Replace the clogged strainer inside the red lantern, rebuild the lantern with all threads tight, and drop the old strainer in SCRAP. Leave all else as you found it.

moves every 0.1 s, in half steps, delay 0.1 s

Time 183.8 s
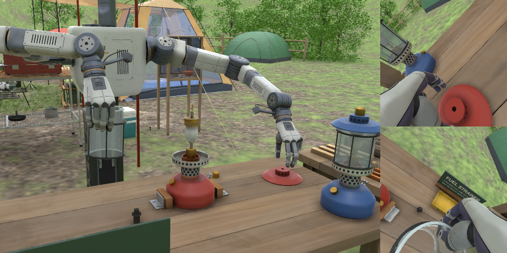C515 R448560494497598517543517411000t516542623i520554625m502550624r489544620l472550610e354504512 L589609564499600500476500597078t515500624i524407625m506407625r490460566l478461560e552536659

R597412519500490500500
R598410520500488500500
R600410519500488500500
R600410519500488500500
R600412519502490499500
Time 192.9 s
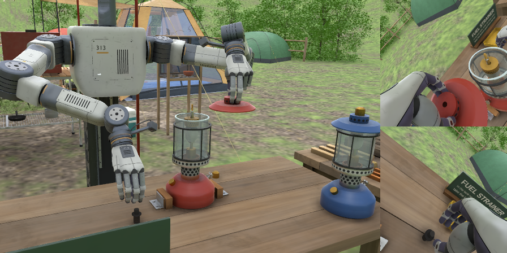C515 R466607478503600494544493410033t515523624i521570625m504571625r487571621l472572610e374535512 L532543532500600500488500599043t515483624i523425625m506425625r490458556l478458551e553526629

L396448442501508502500
L390466439500508500500
L400496444500506500500
L421526456500504500500
L451544473500504500500
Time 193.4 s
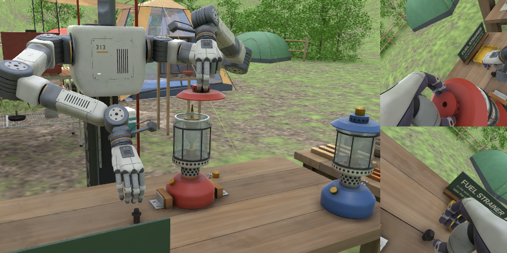C515 R466607478504600494544493410033t515523624i521570625m504571625r487571621l472572610e374535512 L507538518500600500494500600043t515483624i523425625m506425625r490458556l478458551e546524606

L477544489
L496530498
hold
hold
hold
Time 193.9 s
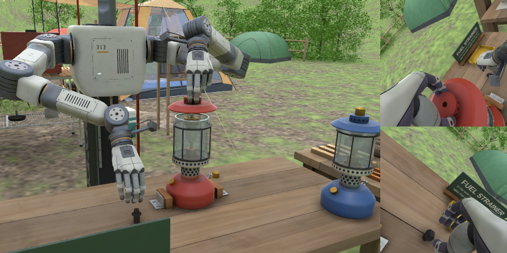C515 R467607478504600494544493410033t515523624i521570625m504571625r487571621l472572610e374535512 L504545516500600500495500600043t515483624i523425625m506425625r490458556l478458551e545527605

hold
hold
R500500500
R499502498
hold
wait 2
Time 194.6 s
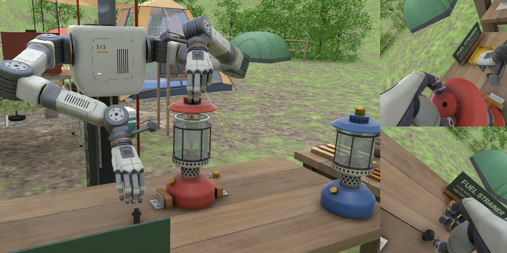C515 R466607478504600494544493410033t515523624i521570625m504571625r487571621l472572610e374535512 L504545516500600500495500600043t515483624i523425625m506425625r490458556l478458551e545527605

L500500500
L498504501
L500508503
L500510503
L501510502
L500510500
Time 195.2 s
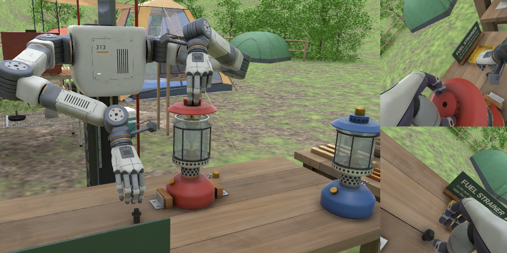C515 R466607478504600494544493410033t515523624i521570625m504571625r487571621l472572610e374535512 L504547517500600500495500600043t515483624i523425625m506425625r490458556l478458551e545528606

L500510500
L500510500
L498510501
L498510501
L500510500
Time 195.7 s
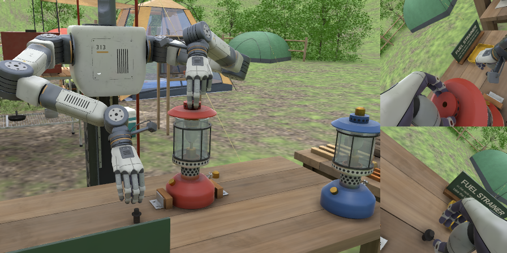C515 R466607478504600494544493410033t515523624i521570625m504571625r487571621l472572610e374535512 L504549517500600500495500600043t515483624i523425625m506425625r490458556l478458551e545530607

L500510500
L500510500
L500510500e504498505
L500510500
L500510500
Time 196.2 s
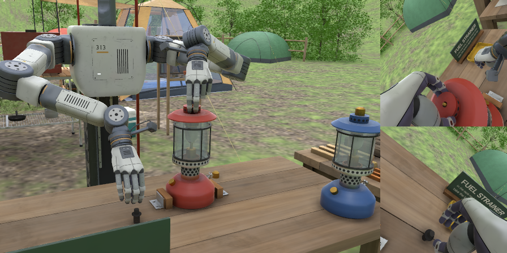C515 R466607478503600494544493410033t515523624i521570625m504571625r487571621l472572610e374535512 L504552517500600500495500600043t515483624i523425625m506425625r490458556l478458551e546530607

L500510500
L500510500
L500508500
L500506500
hold
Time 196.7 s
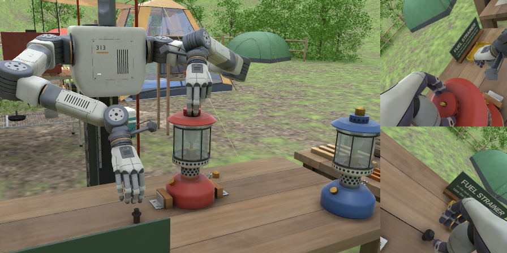C515 R466607478504600494544493410033t515523624i521570625m504571625r487571621l472572610e374535512 L504554517500600500495500600043t515483624i523425625m506425625r490458556l478458551e546531608

hold
Lt501489498i500506499m499505499
Lt500500501i500501500m500501500
Lt500502500i500498500m500498500
Lt500503500i500496500m500496500
L500492500t500509499i500489500m500489500r500501502l500501501
L501474502t500510500i500489500m500489500r500503503l501502505
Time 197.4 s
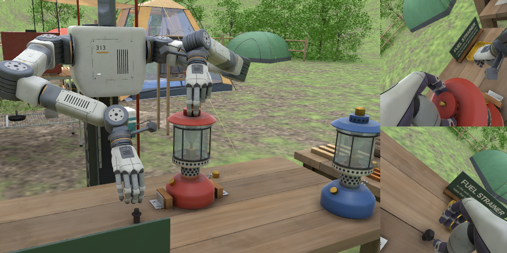C515 R466607478504600494544493410033t515523624i521570625m504571625r487571621l472572610e374535512 L504554517500600500495500600054t515488624i524419625m506419625r490458556l478458551e546531608

L503448508t500507500i500493500r500501506l500501503
L510434520500498500500t500502500r500500504l501501505
L527450555500496500500r500501503l501501504
L545482586500494500500r500500502
L557518607501494502500r500500502l500500502
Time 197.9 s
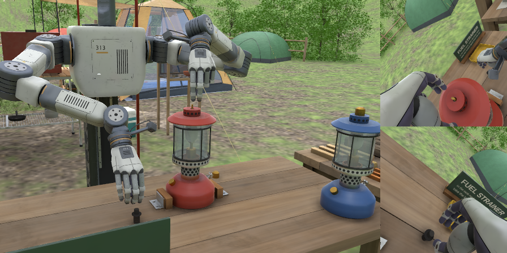C515 R466607478504600494544493410033t515523624i521570625m504571625r487571621l472572610e374535512 L509543526500600500492500600067t515494624i524412625m506412625r490461563l479461558e550527615

L558540608501494502500r500500502l500500501
L551566599500494500500r500500502
L541586581500494500500e512506627
L530606559r500499501l500500501
R500500500 L522618541
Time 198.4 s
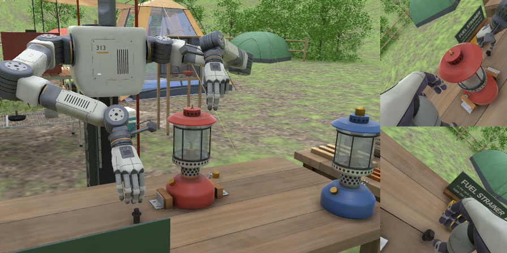C515 R466607478504600494544493410033t515523624i521570625m504571625r487571621l472572610e374535512 L520558548500600499488501599067t515494624i524412625m506412625r490460565l479461559e554529642

L516626533503498500500
L515628528
L515626528500498500500
L515626528
L514622529500498500500
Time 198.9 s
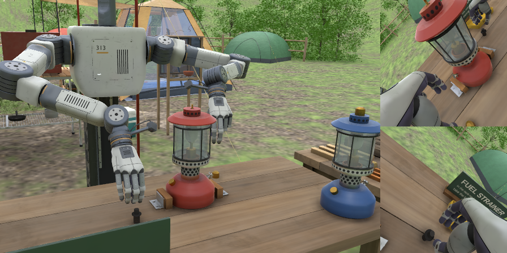C515 R466607478504600494544493410033t515523624i521570625m504571625r487571621l472572610e374535512 L525592556500600500486500599067t515494624i524412625m506412625r490460566l478461560e552535658

L513614528500496500500
L511592522
L509570516
L506536508
hold
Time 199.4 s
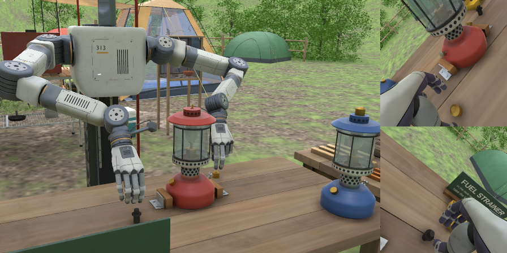C515 R466607478504600494544493410033t515523624i521570625m504571625r487571621l472572610e374535512 L527613562500600500485500599067t515494624i524412625m506412625r490460566l478461560e551540660

hold
L499500498
hold
L499510498t500494500i500505500m500505500
L500528500e500508493
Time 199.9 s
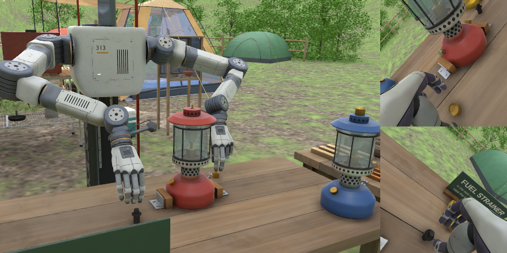C515 R466607478504600494544493410033t515523624i521570625m504571625r487571621l472572610e374535512 L527614561500600500485500599065t515493624i524414625m506413625r490460566l478461560e551540660

L502544499t500494500i500505500m500505500e497516490
L502548499499500498500t500495500i500505500m500505500e495522489
L500540500t500496500i500505500m500505500e495518494
L500520500t500496500i500505500m500505500
Lt500496500i500505500m500505500
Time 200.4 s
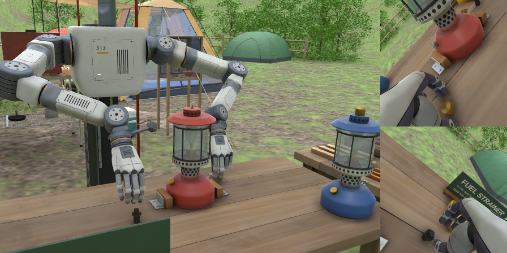C515 R466607478504600494544493410033t515523624i521570625m504571625r487571621l472572610e374535512 L527623561500600500485500599048t515485624i524422625m506422625r490460566l478461560e550544658

L500500500t500496500i500505500m500505500
Lt500496500i500505500m500505500
Lt500496500i500505500m500505500
Li500505500m500505500
Lt500496500i500505500m500505500
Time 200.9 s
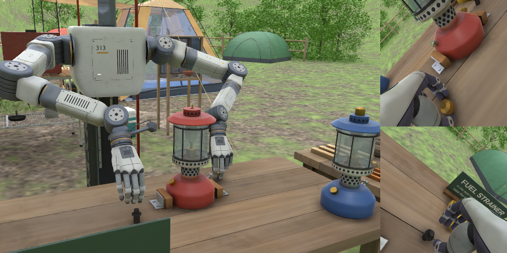C515 R466607478504600494544493410033t515523624i521570625m504571625r487571621l472572610e374535512 L527624561500600500485500599034t515479624i524430625m506430625r490460566l478461560e550544658

Li500505500m500505500
Lt500496500i500505500m500505500
Lt500496500i500505500m500505500
Lt500496500i500505500m500505500
Lt500496500i500505500m500505500
